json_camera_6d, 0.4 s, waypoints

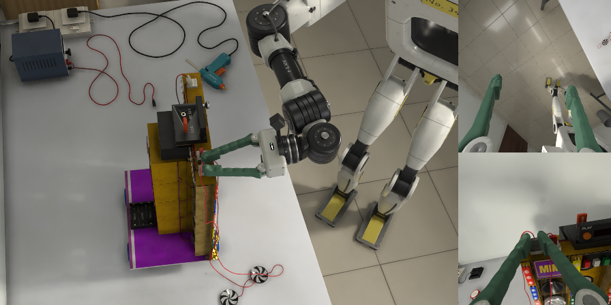R -45 24 1231, -98 17 0, -15 -83 53, 12. L 760 115 1007, -8 56 82, -85 -47 24, 124. Camera 1580, 5 -54 -84
{"right": {"position": [-0.045, 0.024, 1.231], "rotation": [-0.090, -0.524, -0.847, -0.149, -0.834, 0.531], "gripper": 0.012}, "left": {"position": [0.760, 0.115, 1.007], "rotation": [-0.527, 0.676, -0.515, -0.846, -0.473, 0.245], "gripper": 0.124}}

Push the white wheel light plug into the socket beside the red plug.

{"right": {"position": [-0.045, 0.026, 1.232], "rotation": [-0.091, -0.517, -0.851, -0.149, -0.838, 0.525], "gripper": 0.023}, "left": {"position": [0.760, 0.116, 1.006], "rotation": [-0.527, 0.676, -0.515, -0.846, -0.473, 0.245], "gripper": 0.124}}
